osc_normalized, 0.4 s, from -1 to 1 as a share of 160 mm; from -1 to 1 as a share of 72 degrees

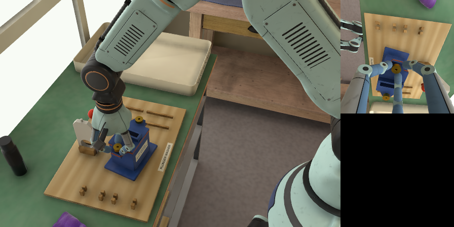R 444 180 126, 0 0 -100, 100 -2 0, 26, tips 0 -21 146, 18 11 146, -16 12 146. Base. Camera 4 525 814, 42 -55 -72, -79 -62 1

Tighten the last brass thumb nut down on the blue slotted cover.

[-0.003, 0.000, 0.001, 0.000, 0.000, -0.254, 0.75, 0.000, 0.027, 0.000, -0.025, -0.021, 0.001, 0.006, -0.015, 0.004, 0.000, 0.000, 0.000]
